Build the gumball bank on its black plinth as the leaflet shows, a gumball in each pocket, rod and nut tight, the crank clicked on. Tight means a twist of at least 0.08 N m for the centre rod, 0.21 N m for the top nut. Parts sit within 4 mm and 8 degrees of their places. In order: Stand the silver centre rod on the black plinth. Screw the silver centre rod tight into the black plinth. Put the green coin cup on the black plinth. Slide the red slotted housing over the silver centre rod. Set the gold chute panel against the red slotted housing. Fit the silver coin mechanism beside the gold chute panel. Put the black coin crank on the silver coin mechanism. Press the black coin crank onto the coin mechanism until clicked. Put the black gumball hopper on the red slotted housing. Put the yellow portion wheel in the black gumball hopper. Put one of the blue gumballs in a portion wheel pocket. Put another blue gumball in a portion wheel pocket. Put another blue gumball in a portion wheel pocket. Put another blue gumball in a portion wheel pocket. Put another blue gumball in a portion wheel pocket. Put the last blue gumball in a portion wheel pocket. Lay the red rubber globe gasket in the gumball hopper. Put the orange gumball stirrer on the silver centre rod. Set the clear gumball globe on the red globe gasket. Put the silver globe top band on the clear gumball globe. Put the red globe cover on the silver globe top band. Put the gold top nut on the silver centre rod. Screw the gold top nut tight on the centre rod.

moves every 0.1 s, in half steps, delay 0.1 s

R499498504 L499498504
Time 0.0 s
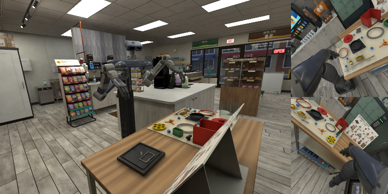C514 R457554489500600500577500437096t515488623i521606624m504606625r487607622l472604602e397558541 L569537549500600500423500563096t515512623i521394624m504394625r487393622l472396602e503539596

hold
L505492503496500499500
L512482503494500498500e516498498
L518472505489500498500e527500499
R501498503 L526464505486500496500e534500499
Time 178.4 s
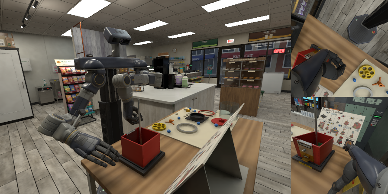C514 R457587368546585525578474443096t515467610i521626610m504627612r488627608l470622587e386578435 L486572425574558534553418522008t515465624i524442625m506442625r490457556l478459551e510522470

L452512491508552473500
L455516491506552472500
L458520488503552472500
L462522487499552473500
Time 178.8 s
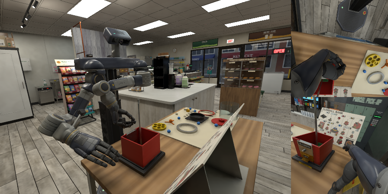C514 R457587368546585525578474443096t515467610i521626610m504627612r488627608l470622587e386579435 L476575421592538503538408498008t515465624i524442625m506442625r490457556l478459551e493522468

L466524482496552473500
L471526481493552473500e459506501
L471526481491552473500
L473526478489552474500
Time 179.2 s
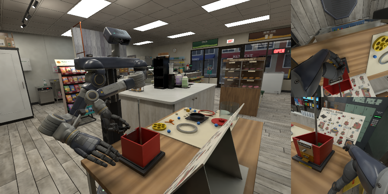C514 R458587368546585525578474443096t515467610i521626610m504627612r488627608l470622587e386578435 L469580414592517464515402491008t515465624i524442625m506442625r490457556l478459551e485524468

L479528476486552477500
L495520472488542481500t502488496i498507497m500505498l500499500
L520512466492524489500
L530504471496512496500
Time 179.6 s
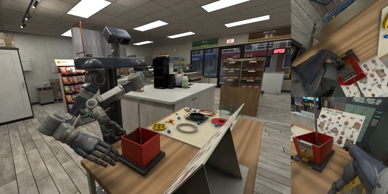C514 R457587368546585525578474443096t515467610i521626610m504627612r488627608l470622587e386578435 L468584406578501438499400497008t515465624i523442625m506442625r490457556l478458551e486526468

L517500486
hold
hold
hold
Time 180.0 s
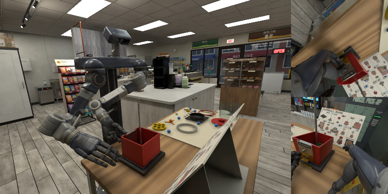C514 R458587368546585525578474443096t515467610i521626610m504627612r488627608l470622587e386578435 L470584404577500436498400498008t515465624i523442625m506442625r490457556l478458551e487526468

hold
L501500501493500498500
L503500500486500497500
L504502499485498496500
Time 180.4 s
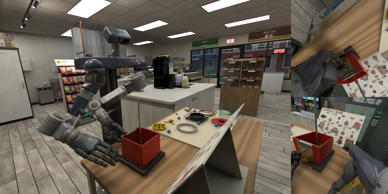C514 R458587368546585525578474443096t515467610i521626610m504627612r488627608l470622587e386578435 L470584403577496436497400503008t515465624i523442625m506442625r490457556l478458551e487527468

L506500497487498496500
L510500493492500497500
L514500492
L517498492e504494499
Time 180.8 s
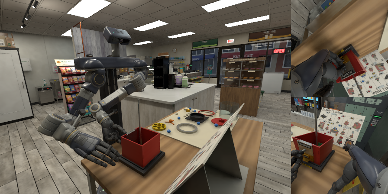C514 R457587368546585525578474443096t515467610i521626610m504627612r488627608l470622587e386578435 L472584402577490437495401509008t515465624i523442625m506442625r490457556l478458551e487528469

L513498493
L507498496
hold
hold
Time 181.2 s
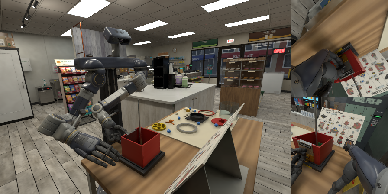C514 R458587368546585525578474443096t515467610i521626610m504627612r488627608l470622587e386578435 L474584400577490437495401509008t515465624i523442625m506442625r490457556l478458551e488527468

Lt501491497i500505498m500503499
Lt500497499i500502499m500501499
Lt500501500i500499500m500499500
Lt500502500i499498500m500498500
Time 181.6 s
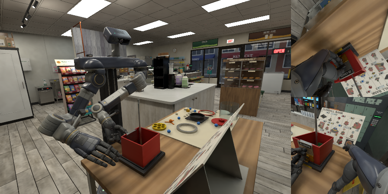C514 R458587368546585525578474443096t515467610i521626610m504627612r488627608l470622587e386578435 L474584400577490437495401509010t515466624i523441625m506441625r490457556l478458551e488527468

Lt500503500i499497500m500497500
Lt500504500i500496500m500496500
Lt500507500i501493500m500493500r500502504l501502503
Lt500505500r500501503l500501503
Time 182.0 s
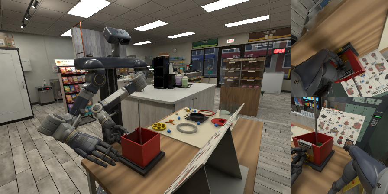C514 R458587368546585525578474443096t515467610i521626610m504627612r488627608l470622587e386578435 L474584400577490437495401509020t515471624i523436625m506436625r490457557l478459551e488527468

Lr500502507l501502505
Lt500501500r500501504
L498500507r500500504l500500502
L487500515r500500502l500500502
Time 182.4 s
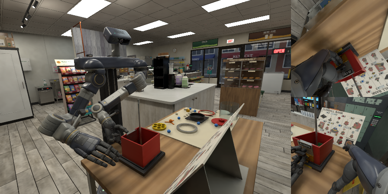C514 R458587368546585525578474443096t515467610i521626610m504627612r488627608l470622587e386578435 L474584400577490437495401509026t515474624i524433625m506433625r490459563l478460556e488527468

L476502524r500500502
L468502528r500500502
L473502526r500500502l500500502
L483500517r500501501
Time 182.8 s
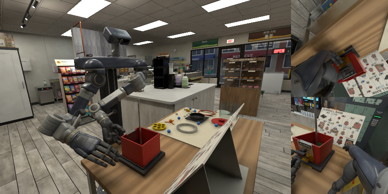C514 R457587368546585525578474443096t515467610i521626610m504627612r488627608l470622587e386578435 L468585405577490437495401509026t515474624i524433625m506433625r490459565l478461558e484528469

Ll501500501
hold
hold
hold
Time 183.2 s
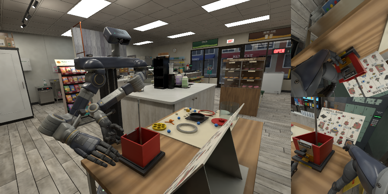C514 R458587368546585525578474443096t515467610i521626610m504627612r488627608l470622587e386578435 L467585406577490437495401509026t515474624i524433625m506433625r490460566l479461559e484528469

R500494503 L500500503
R500488503e500490497 Le493496501
R500482503e500482497 Le491492503
R500478503e500476500 Le490492504
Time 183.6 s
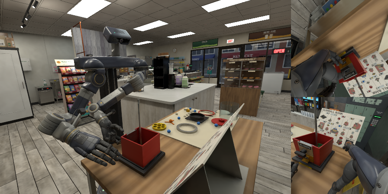C514 R458585368546585525578474443096t515467610i521626610m504627612r488627608l470622587e386576435 L467585405577490437495401509026t515474624i524433625m506433625r490460566l479460559e483527469

R500474503e500472500 Le490492504
R500468503e500468497 Le489490505
R499464504e500464497 Le487488507
R499460504e501460499 Le486488508
